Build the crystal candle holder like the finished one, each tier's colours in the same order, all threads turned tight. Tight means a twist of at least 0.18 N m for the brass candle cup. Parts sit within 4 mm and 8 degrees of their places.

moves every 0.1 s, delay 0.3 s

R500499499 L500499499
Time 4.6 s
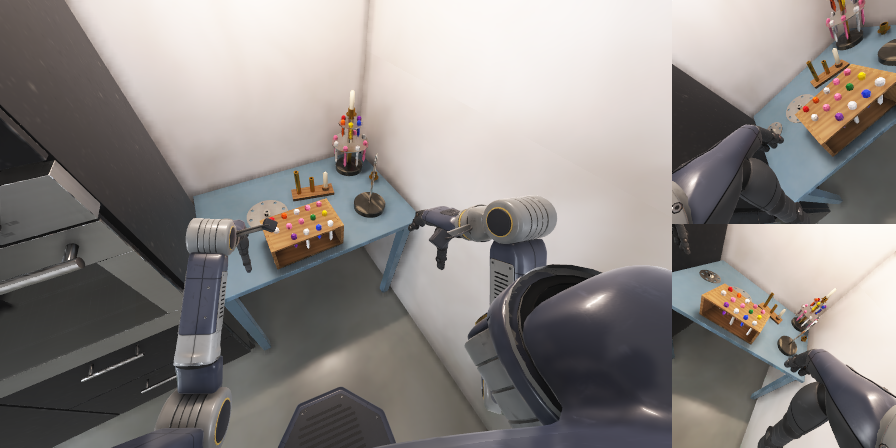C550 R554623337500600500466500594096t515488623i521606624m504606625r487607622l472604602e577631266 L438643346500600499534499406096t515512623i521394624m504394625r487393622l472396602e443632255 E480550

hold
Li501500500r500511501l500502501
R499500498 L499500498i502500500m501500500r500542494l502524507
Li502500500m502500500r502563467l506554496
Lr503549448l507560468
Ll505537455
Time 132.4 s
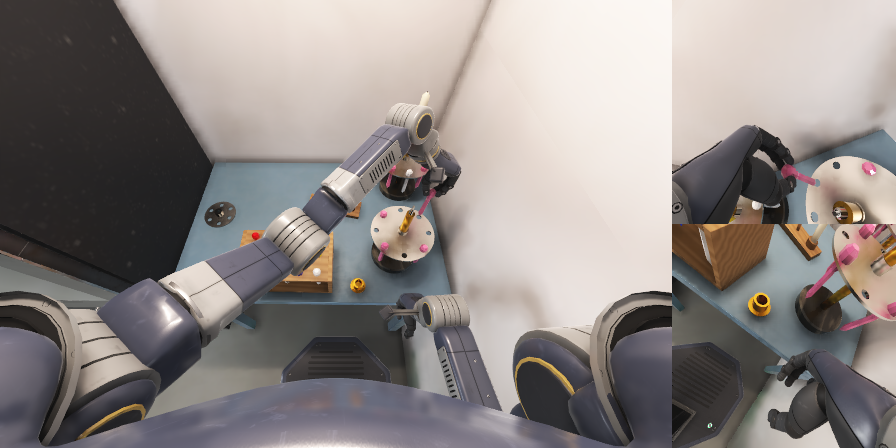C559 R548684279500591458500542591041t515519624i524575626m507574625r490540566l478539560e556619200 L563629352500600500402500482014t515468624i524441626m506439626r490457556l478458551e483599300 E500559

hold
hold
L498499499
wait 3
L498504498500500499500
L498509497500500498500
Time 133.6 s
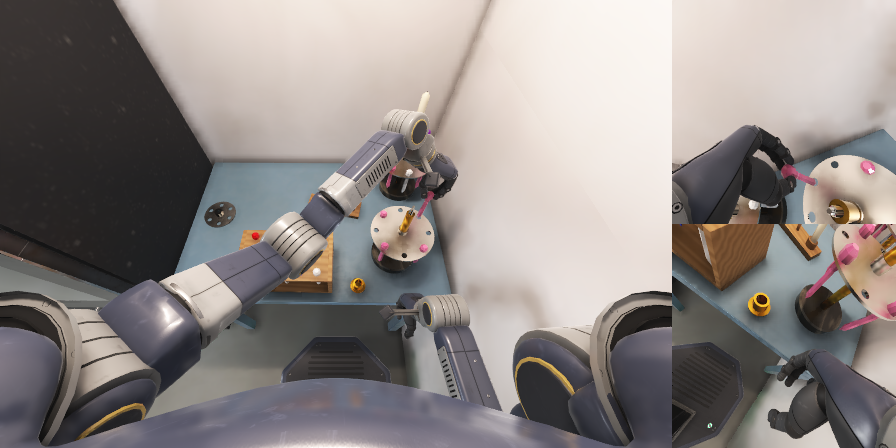C559 R548684279500591458500542591041t515519624i524575626m507574625r490540566l478539560e556619200 L562632352502600500402502482014t515468624i524441626m506439626r490457556l478458551e481601299 E500559

L499539499
L499535499
L499525499501500499500
L499515499t500489497
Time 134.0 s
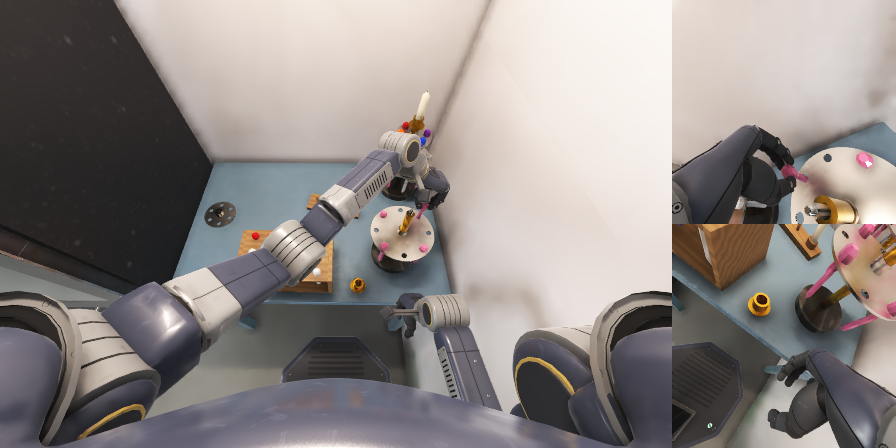C559 R548684279500591458500542591041t515519624i524575626m507574625r490540566l478539560e556619200 L563646351501600500402501482014t515468624i524441626m506439626r490457556l478458551e481605297 E500559

L499507499
hold
hold
hold
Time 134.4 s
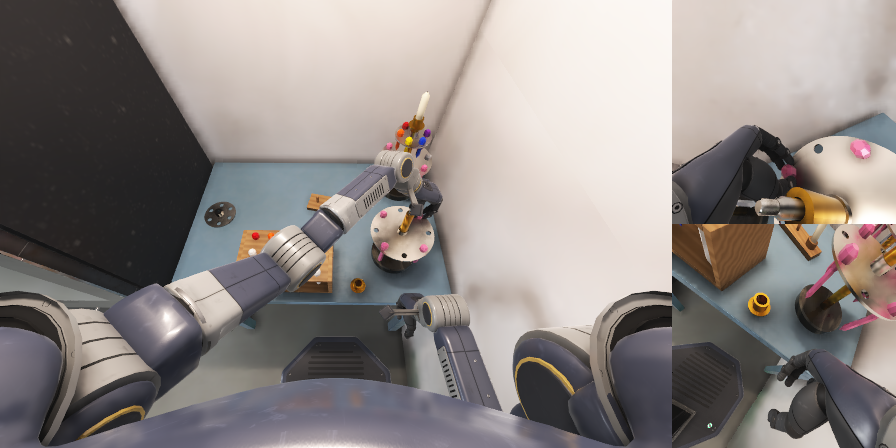C559 R548684279500591458500542591041t515519624i524575626m507574625r490540566l478539560e556619200 L563656351502600500402502482014t515468624i524441626m506439626r490457556l478458551e481606295 E500559

hold
L499499499500499500500t501491498i499505498m500504498
Lt500497499i500502499m500502499
L499499499500499500500t500501500i500499500m500499500
L499498499500499500500t500502500i500498500m500498500
L499498499500498500500t500503500i500496500m500496500
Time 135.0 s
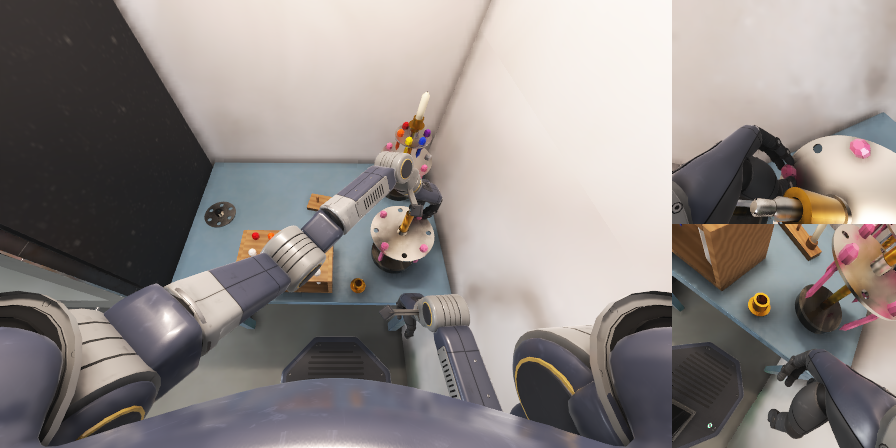C559 R548684279500591458500542591041t515519624i524575626m507574625r490540566l478539560e556619200 L563656352502600500402502481014t514469624i524441626m506439626r490457556l478458551e481607295 E500559

L499497499t500504500i500495500m500496500
L499490498t501505500i500491500m500494500r500500503l501502502
L496482499i499494500r500501504l500501503
L483479501500498500500r500502507l500502506
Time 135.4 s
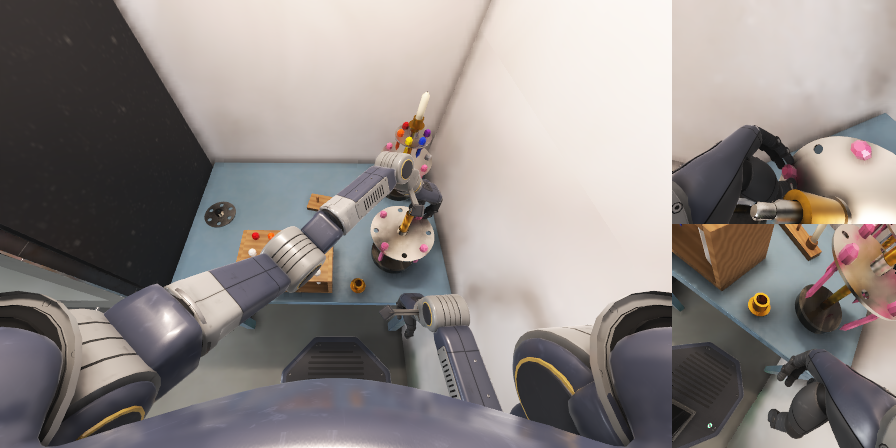C559 R548684279500591458500542591041t515519624i524575626m507574625r490540566l478539560e556619200 L563656352502600500402502479019t514471625i524439626m506437626r490457556l478458551e480607295 E500559

L467481502500497500500r500501504l500501504
L451488498500495500500r500500503l500500502
L439494492500492500500r500500502l501500502
L435500485499491501500r500500502
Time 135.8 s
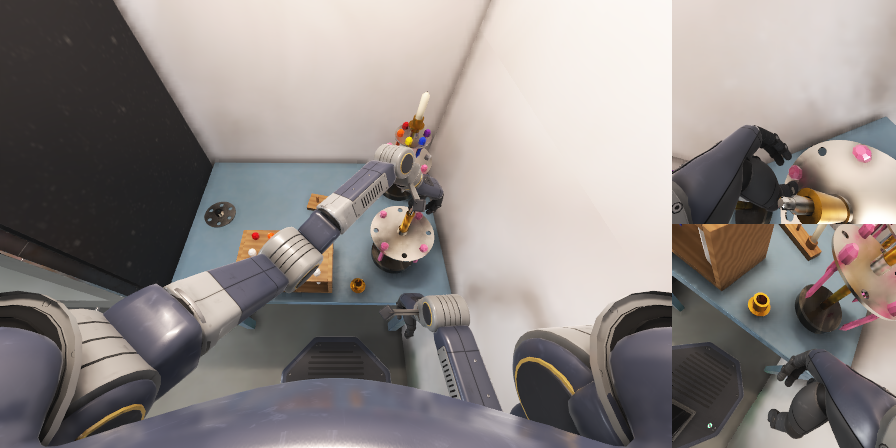C559 R548684279500591458500542591041t515519624i524575626m507574625r490540566l478539560e555619200 L560650352502600500403502478030t515476625i524431626m506431626r490459560l478460555e478608295 E500559

L435503482499490501500r500500502
L436506479499489501500l500500501
L438508477499488501500r500501501l500500501
L439510474499488501500
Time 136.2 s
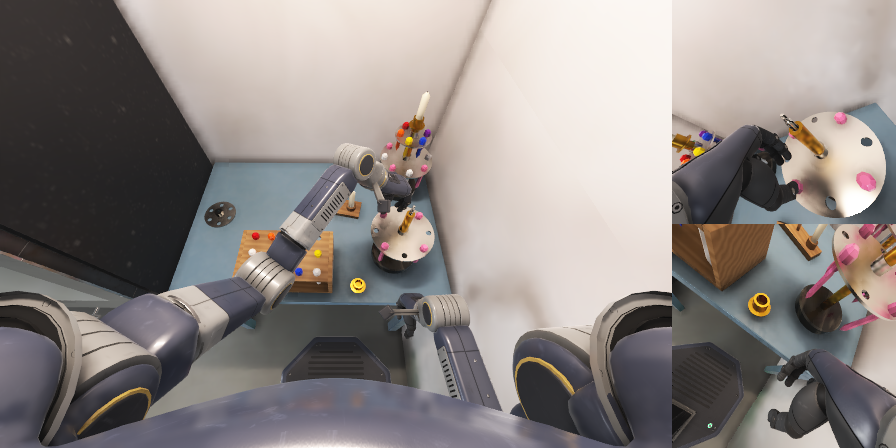C559 R548684279500591458500542591041t515519624i524575626m507574625r490540566l478539560e556619200 L536647349502600501406502467031t515476625i523431626m506431626r490459564l479461558e464621286 E500559

L441511470500489501500
L444513465500489501500
L450514460499490501500
L463514455499492501500
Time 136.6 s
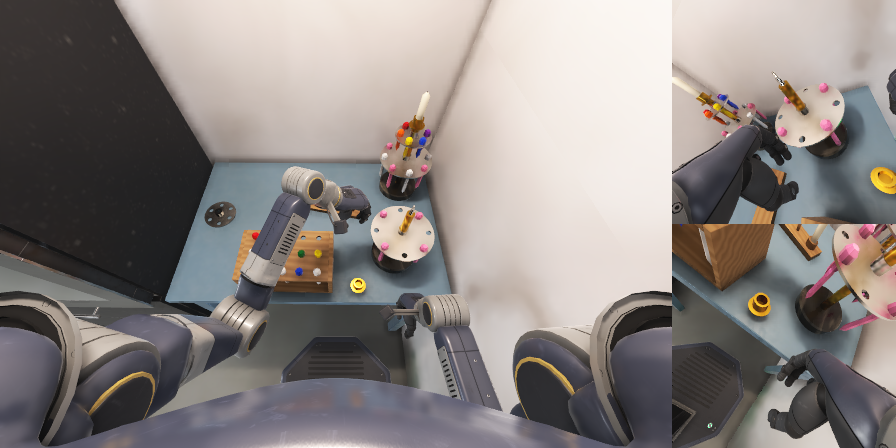C559 R548684280500591458500542591041t515519624i524575626m507574625r490540566l478539560e556619201 L509650340501600500413501451031t515476625i523431626m506431626r490460566l479461559e452632268 E500559

L477514453499494501500
L492512462500496501500
L501509476500498501500
L503505489
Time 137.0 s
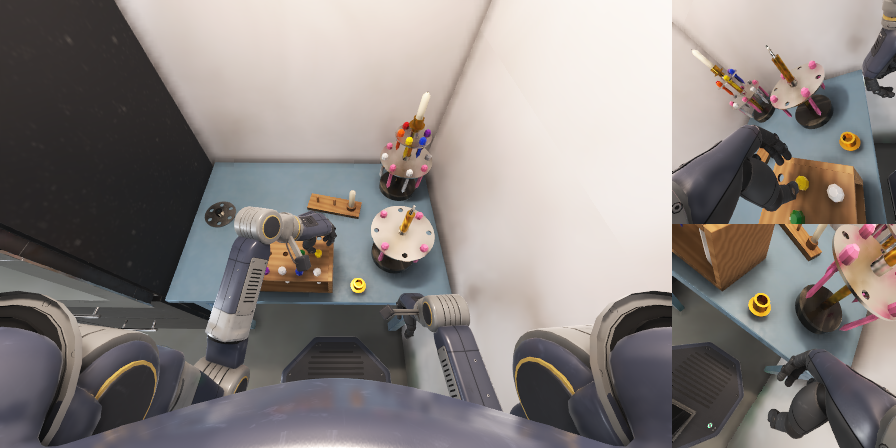C559 R548684280500591458500542591041t515519624i524575626m507574625r490540566l478539560e556619201 L488656323501600500421501438031t515476625i523431626m506431626r490460566l479461559e447635241 E500559

L501502497499500500500
hold
hold
L500500499
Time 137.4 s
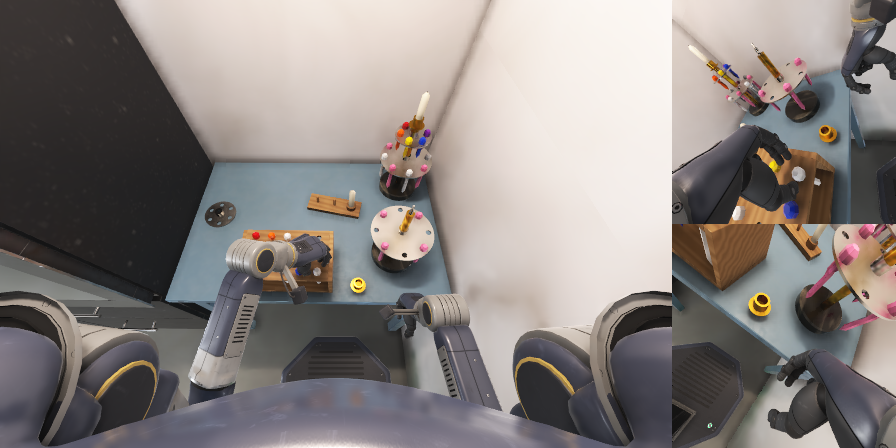C559 R548684280500591458500542591041t515519624i524575626m507574625r490540566l478539560e556619201 L486660312500600500424500435031t515476625i523431626m506431626r490460566l479461559e445632227 E500559

hold
hold
hold
hold
hold
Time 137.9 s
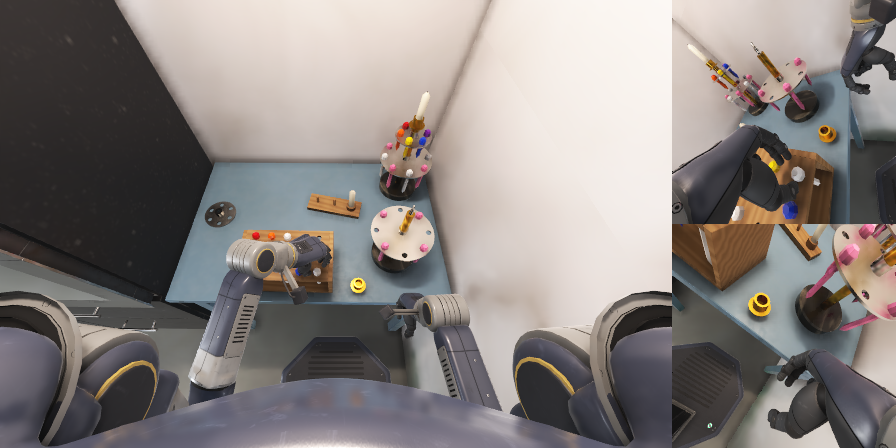C559 R548684280500591458500542591041t515519624i524575626m507574625r490540566l478539560e556619201 L486660312500600500424500435031t515476625i523431626m506431626r490460566l479461559e445632227 E500559

L501500500
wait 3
L500508499500496500500
L501515498500492500500
L501515498500494500500
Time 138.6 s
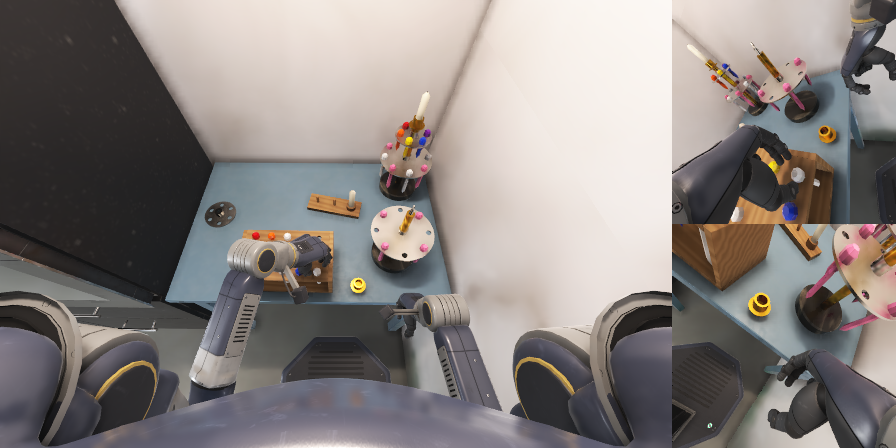C559 R548684280500591458500542591041t515519624i524575626m507574625r490540566l478539560e556619201 L486660312500600500424500435031t515476625i523431626m506431626r490460566l479461559e445632227 E500559

L500511499
L500507499
hold
hold
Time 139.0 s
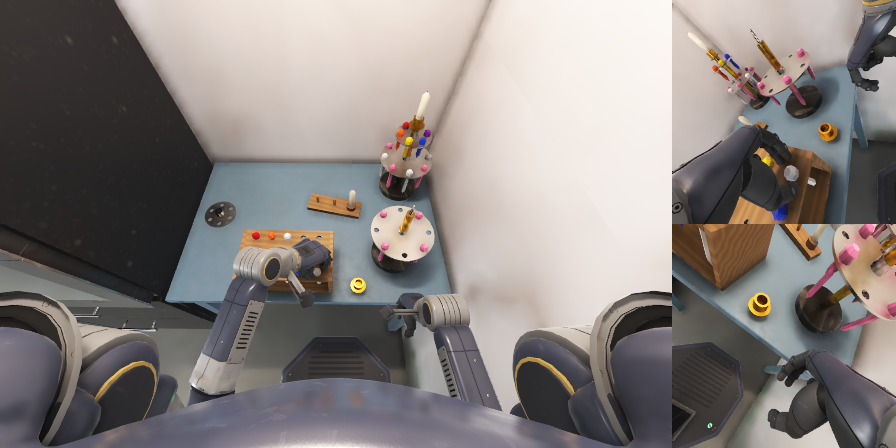C559 R548684280500591458500542591041t515519624i524575626m507574625r490540566l478539560e556619201 L487665312500600500429500430031t515476625i523431626m506431626r490460566l479461559e444631224 E500559

hold
Lt500494500i500506500m500506500
hold
Lt500494500i500506500m500506500
Lt500495500i500506500m500506500
Lt500496500i500506500m500506500
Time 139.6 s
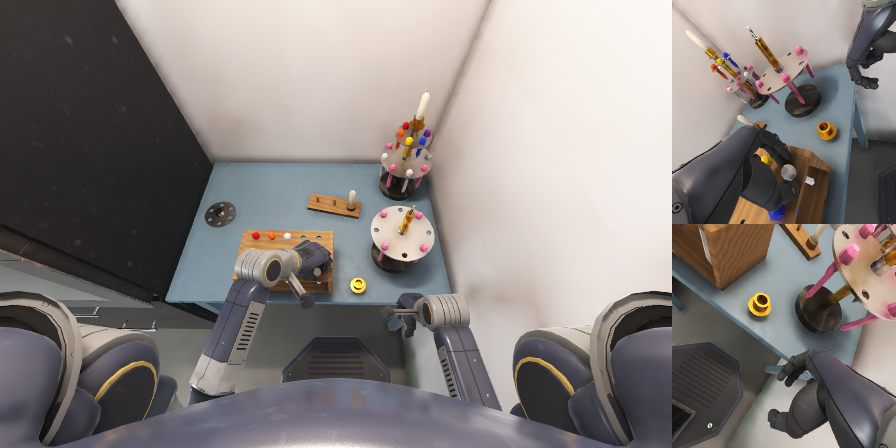C559 R548684280500591458500542591041t515519624i524575626m507574625r490540566l478539560e556619201 L487667312500600500429500430028t515475625i523432626m506432626r490460566l479461559e444631224 E500559

Lt500500499i500506500m500501500
Lt500496499i500502499m500503499
Lt501491498i499503499m500504498r500500499l500500499
Lt501487497i499504498m499506497r500500497l500500497
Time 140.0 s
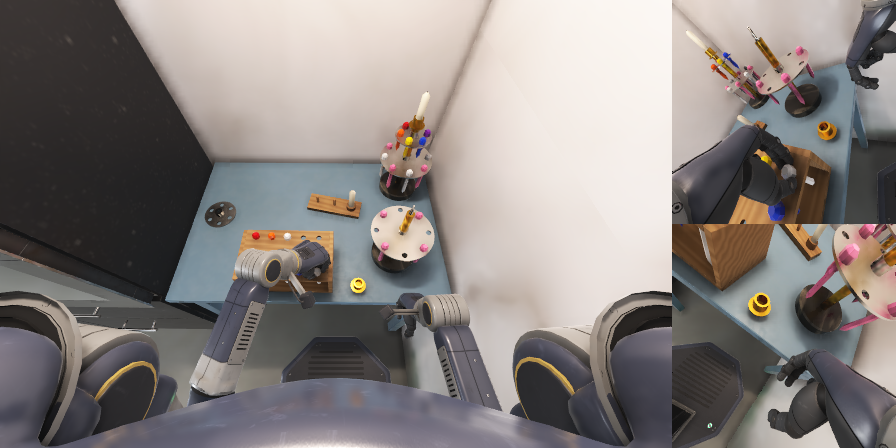C559 R548684280500591458500542591041t515519624i524575626m507574625r490540566l478539560e556619201 L487666312500600500429500430016t515470625i524440626m507439626r490460566l479461559e444631224 E500559

Lt501489497i499504498l501500497
L499498500r500500497
L500494500m500505498r500500497l501499498
L500492500t501491498l500500498
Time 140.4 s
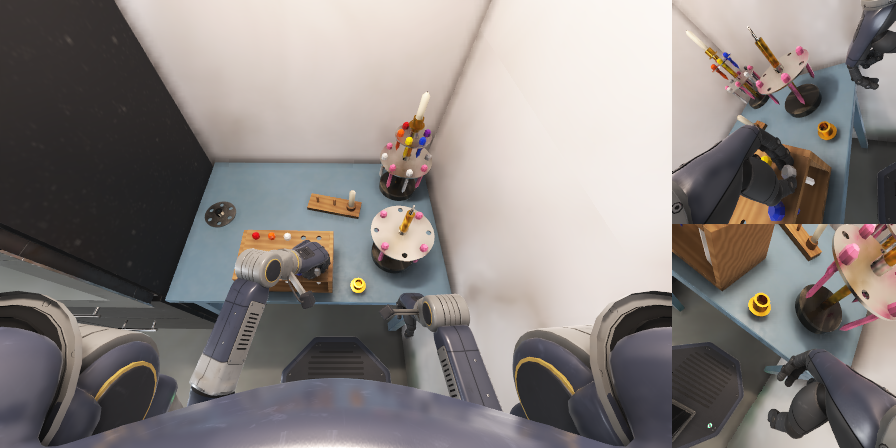C559 R548684280500591458500542591041t515519624i524575626m507574625r490540566l478539560e556619201 L487667312500600500429500430014t515469625i524441626m506439626r490460565l478461558e444631223 E500559

L500492499r500500497l500500498
L500493499l500500498
L500494500
L500494500t500490497r500499498l500499498
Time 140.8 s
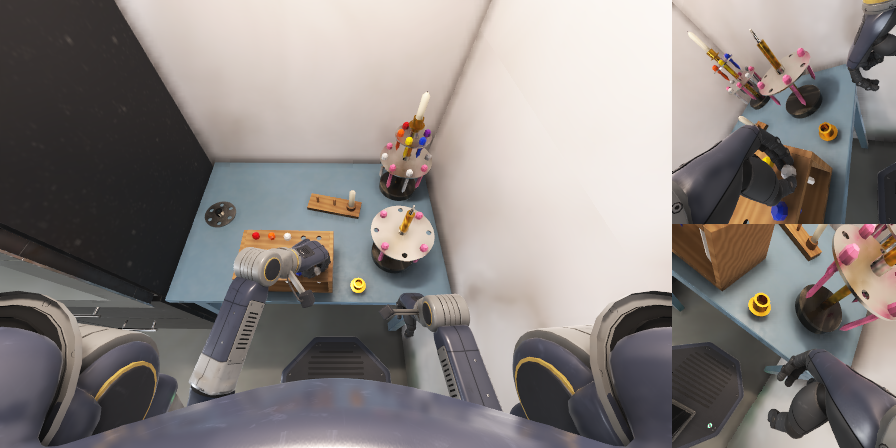C559 R548684280500591458500542591041t515519624i524575626m507574625r490540566l478539560e556619201 L487665312500600500429500430014t515469625i524441625m506439626r490460561l479460555e444631224 E500559

L500494499
L500494499
L500493499r499499499l500499499
L500492500
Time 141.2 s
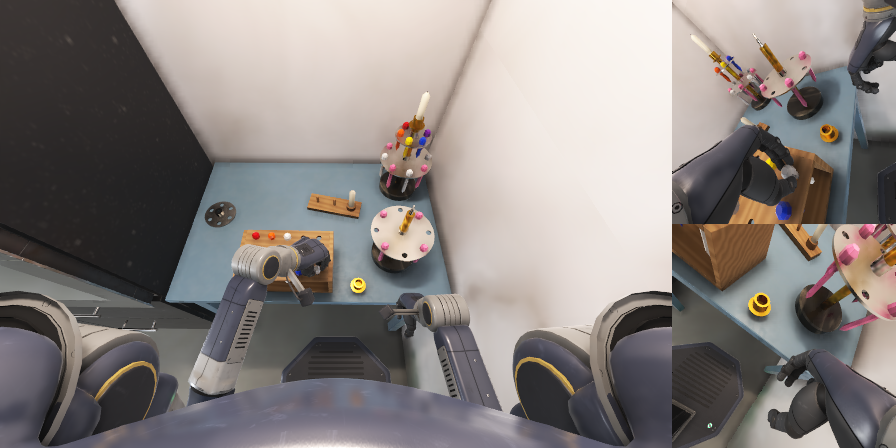C559 R548684280500591458500542591041t515519624i524575626m507574625r490540566l478539560e556619201 L487662312500600500429500430014t515469625i523441625m506439626r490460558l479460553e444632225 E500559

L500489500
L500485499r500498499
L500481499
L499476499
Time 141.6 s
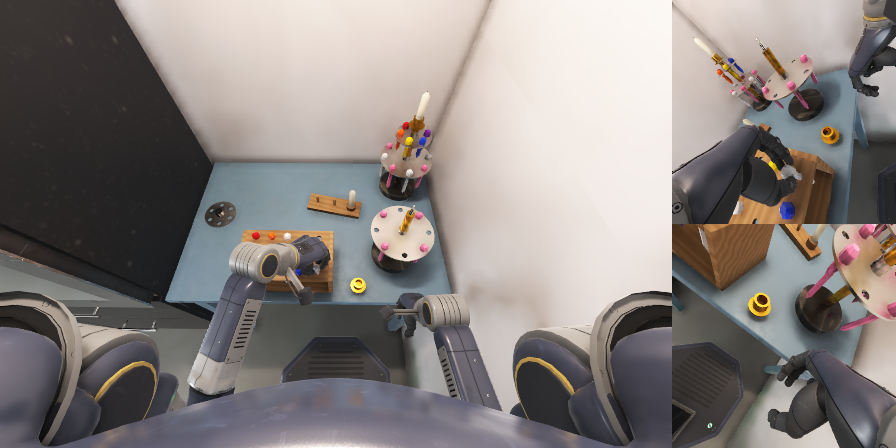C559 R548684280500591458500542591041t515519624i524575626m507574625r490540566l478539560e556619201 L487659312500600500429500430014t515469624i523441625m506439626r490459557l478458551e444632226 E500559

L499473499
L500471500
L501470500
L510470506500501500500
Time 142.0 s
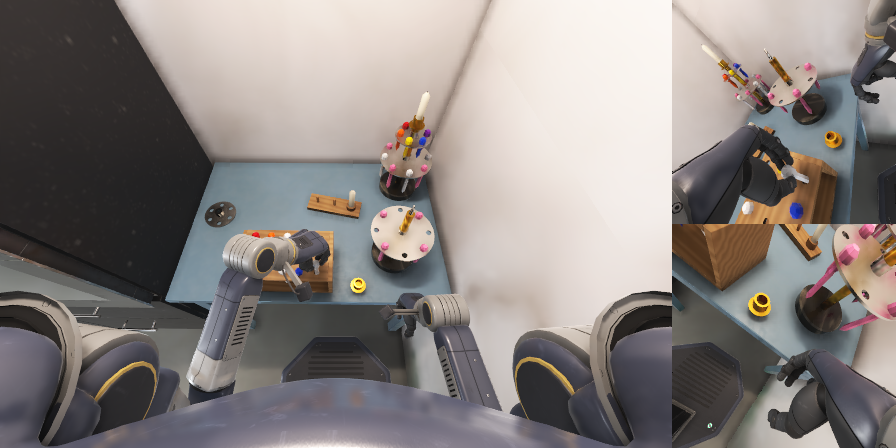C559 R548684280500591458500542591041t515519624i524575626m507574625r490540566l478539560e556619201 L487651312500600500429500430014t515469624i523441625m506439626r490457556l478458551e445633230 E500559

L524470516500502500500
L538474526
L547480532499502500500
L551485534500503500500
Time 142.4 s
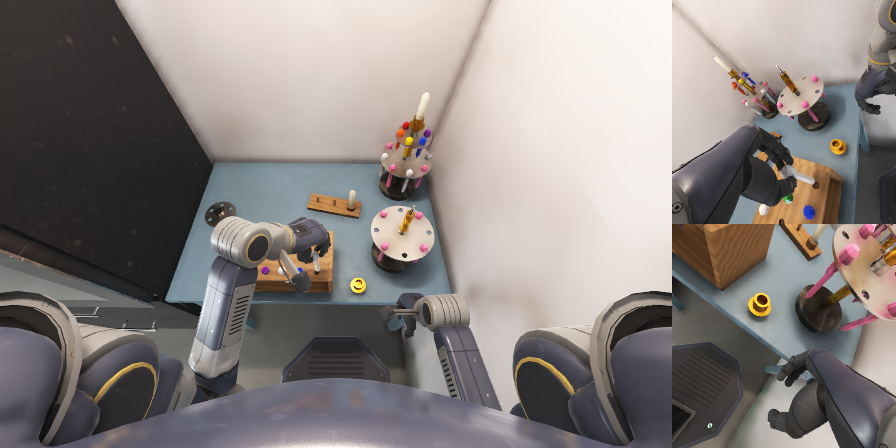C559 R548684280500591458500542591041t515519624i524575626m507574625r490540566l478539560e556619201 L488638313500600500429500430014t515469624i523441625m506439626r490457556l478458551e446635241 E500559

L553489535500503500500t500489497i499505499
L551494533500503499500t500488497m500506498e525482539
L545498530501503499500t500487496i499506498
L534502523
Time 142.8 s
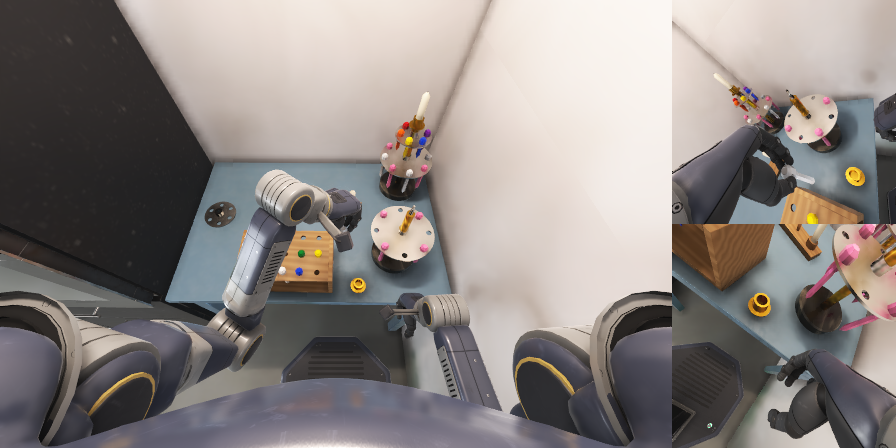C559 R548684280500591458500542591041t515519624i524575626m507574625r490540566l478539560e556619201 L507629326500600499426499432014t515469624i523441625m506439626r490457556l478458551e452632268 E500559

L521507514m500507497
L510509506t501488497
hold
hold
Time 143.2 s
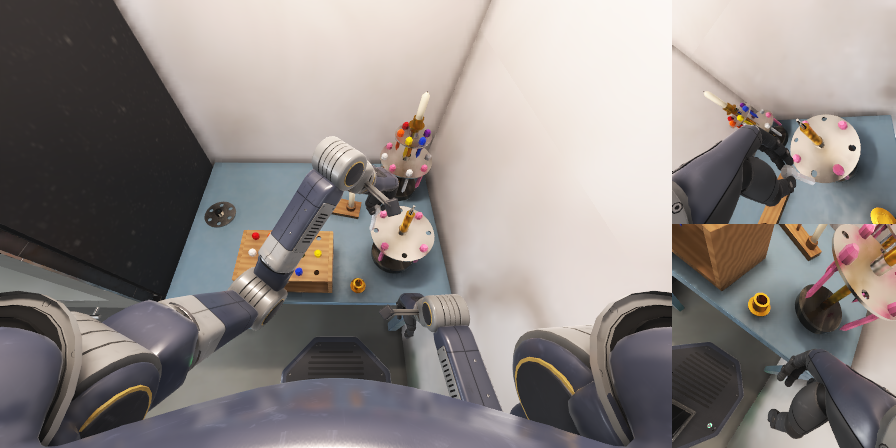C559 R548684280500591458500542591041t515519624i524575626m507574625r490540566l478539560e556619200 L527627339499600499424499435014t514468624i523441625m506439626r490457556l478458551e462624283 E500559

L499500499
hold
hold
hold
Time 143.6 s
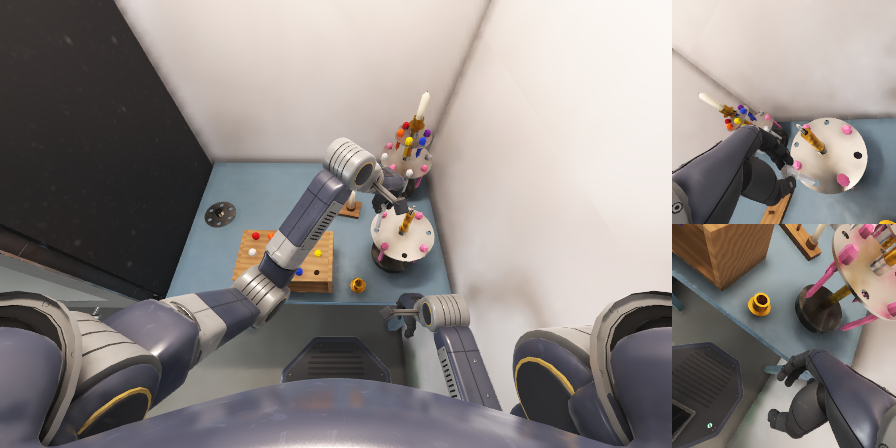C559 R548684280500591458500542591041t515519624i524575626m507574625r490540566l478539560e556619201 L530630341500600500424500435014t514469625i523441625m507439626r490457556l478458551e463624283 E500559

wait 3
L499499498t502487496
hold
hold
L499499499
hold
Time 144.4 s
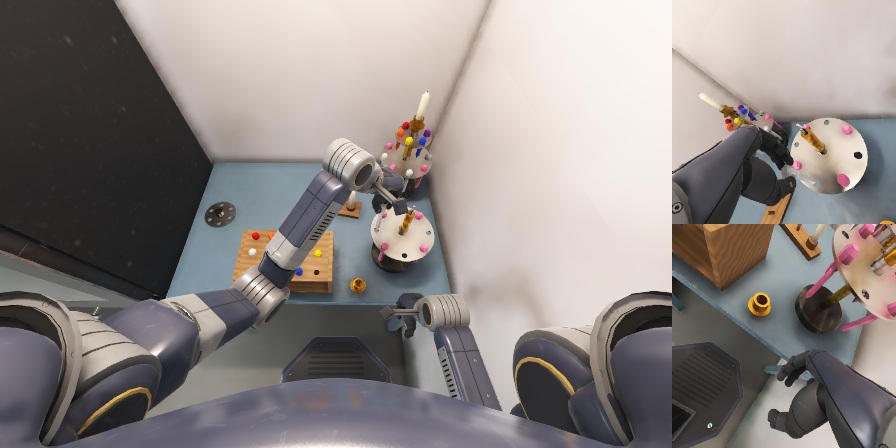C559 R548684280500591458500542591041t515519624i524575626m507574625r490540566l478539560e556619201 L530630341500600500424500435014t514469625i523441625m507439626r490457556l478458551e463624283 E500559

hold
L500504499501500500500
L501509498502500501500
L500514498
L499519498
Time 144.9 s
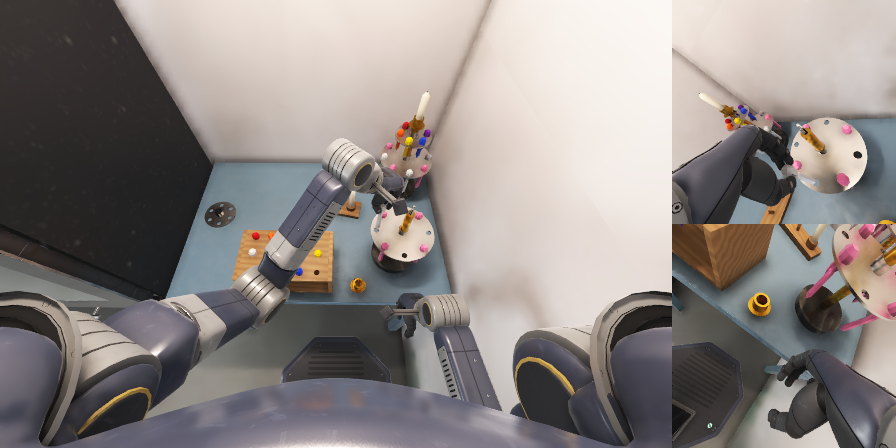C559 R548684280500591458500542591041t515519624i524575626m507574625r490540566l478539560e556619201 L530630341500600500424500435014t515468624i524441625m507439626r490457556l478458551e463624283 E500559

L499528499
L499537499
L499539499
L499535499
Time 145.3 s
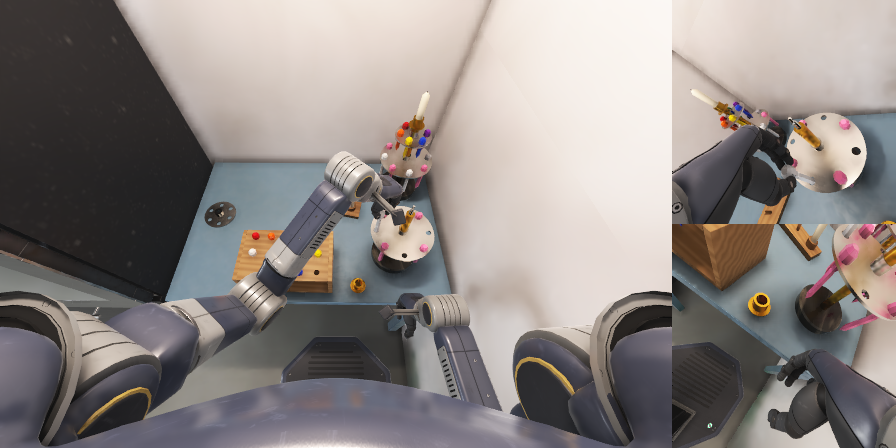C559 R548684280500591458500542591041t515519624i524575626m507574625r490540566l478539560e556619201 L530637340499600501424500435014t515468624i524441625m507439626r490457556l478458551e461626280 E500559

L499526499
L500516499
L500506499
hold
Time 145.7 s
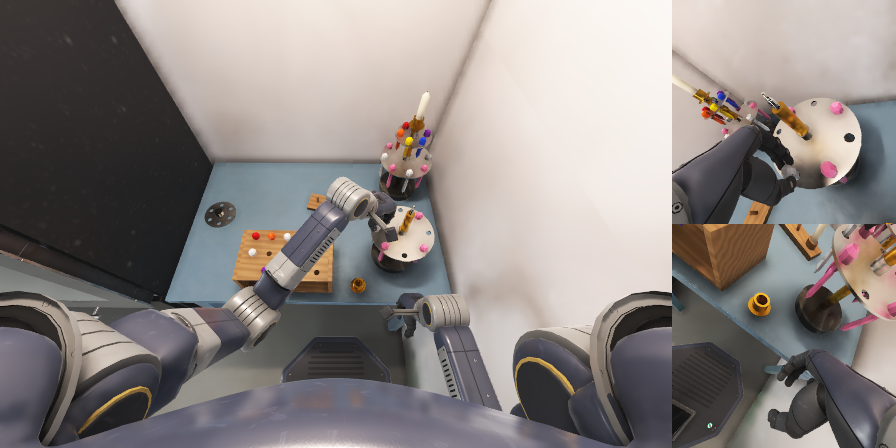C559 R548684280500591458500542591041t515519624i524575626m507574625r490540566l478539560e556619201 L530654340499600501424500435014t515468624i524441625m507439626r490457556l478458551e458629274 E500559

L499499499
hold
Lt501491498i499504499m500505498
Lt500497499i500501499m500502499
L500499499500499500500t500501500i500499500m500499500
L500499499500498500500t500502500i500498500m500498500
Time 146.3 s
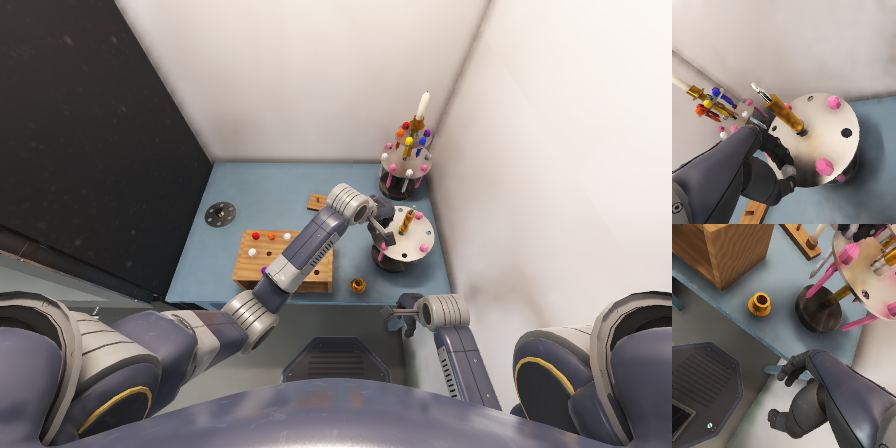C559 R548684280500591458500542591041t515519624i524575626m507574625r490540566l478539560e556619201 L530657340499600502424500435014t515468624i524441625m507439626r490457556l478458551e457630272 E500559

Lt500503500i500497500m500497500
L499499499500499500500t500504500i500496500m500496500
L499498499500499500500t500505500i500493500m500493500r500502503l501502502
L500492499i500494500m500495499r500503504l501503503
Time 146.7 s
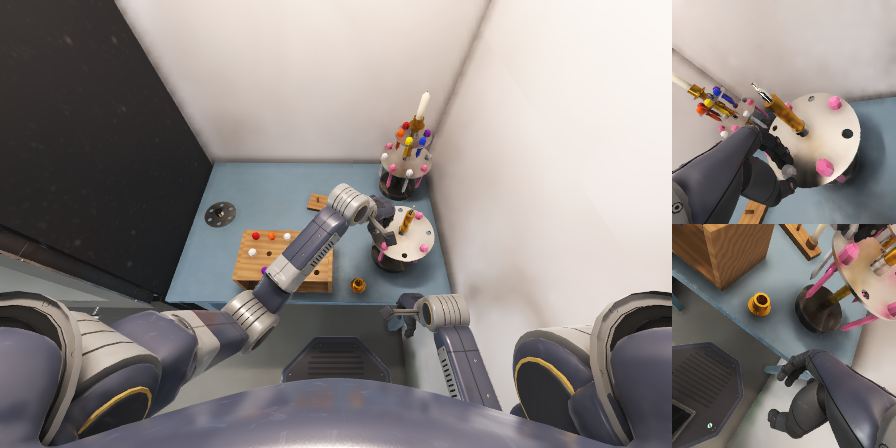C559 R548684280500591458500542591041t515519624i524575626m507574625r490540566l478539560e556619201 L530656340499600501425500434017t515470625i524439625m507437626r490457556l478458551e457630272 E500559

L499484499r500500505l500502505
L491479498r500501504
L480479498r500500502l500500502
L463486499r500500502l501500502
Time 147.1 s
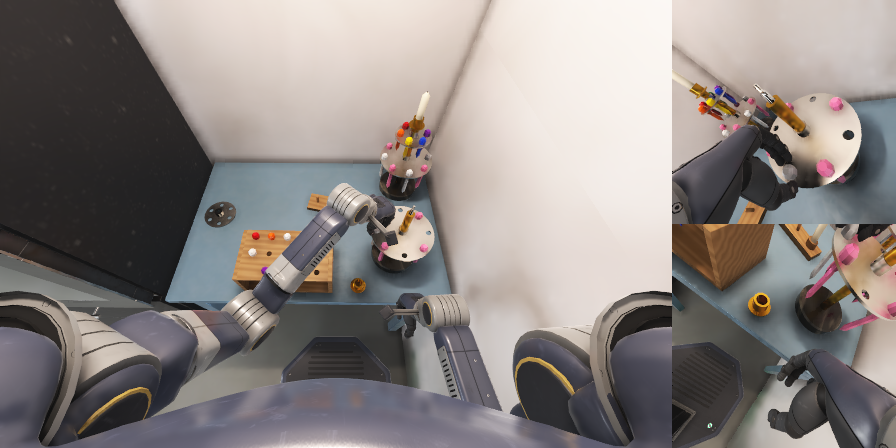C559 R548684280500591458500542591041t515519624i524575626m507574625r490540566l478539560e556619201 L530655340499600501426500433029t515475625i524432625m507431626r490459559l479460553e458630272 E500559

L448494499r500500502
L441501499r500500502l501500502
L441505499500501499500r500500502l500500502
L441507499r500500502
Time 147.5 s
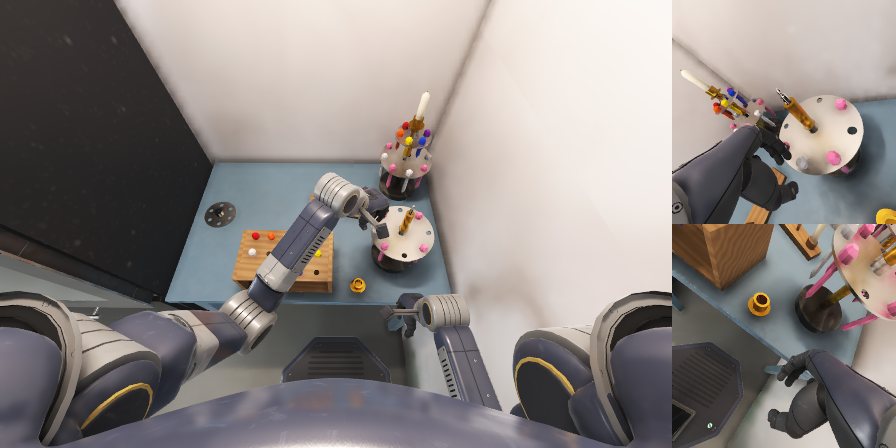C559 R548684280500591458500542591041t515519624i524575626m507574625r490540566l478539560e556619201 L521647340499600502426500433031t515476625i524431625m507430625r490459563l478461557e455630271 E500559

L442509499499501500500
L442511499
L443513499
L449514499500501501500
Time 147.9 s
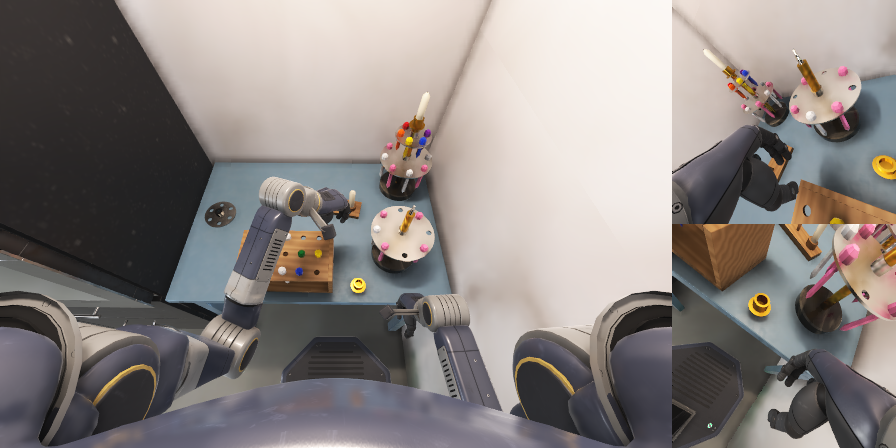C559 R548684280500591458500542591041t515519624i524575626m507574625r490540566l478539560e556619201 L496649340500600502425501434031t515476625i524431625m507430625r490459565l479461559e449634261 E500559

L457514499
L470514499
L484513499500500500500
L494507499
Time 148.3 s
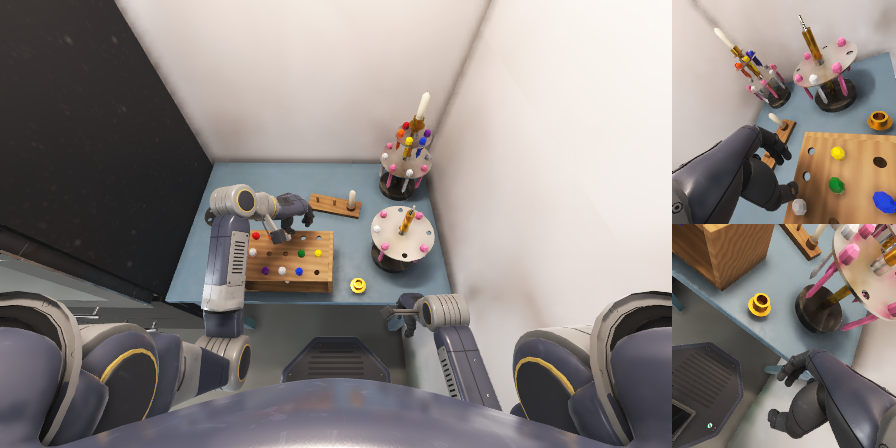C559 R548684280500591458500542591041t515519624i524575626m507574625r490540566l478539560e556619201 L471655340500600500424501435031t515476625i524431625m507430625r490459566l478461559e447635255 E500559

hold
hold
hold
hold
